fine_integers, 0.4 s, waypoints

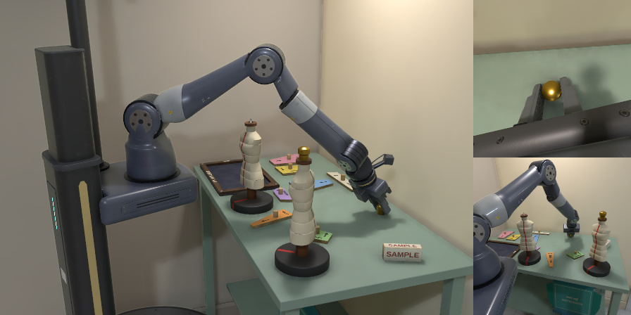R 600 -395 21, 57 -3 -82, -6 -100 0, 26. Base. Camera -508 -1314 638, 52 79 -31, 83 -56 -2
60010,-39519,2056,29797,-939,9367,2638,0,0,0

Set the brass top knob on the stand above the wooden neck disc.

58818,-38112,7047,29814,-665,9377,0,-8,5,0
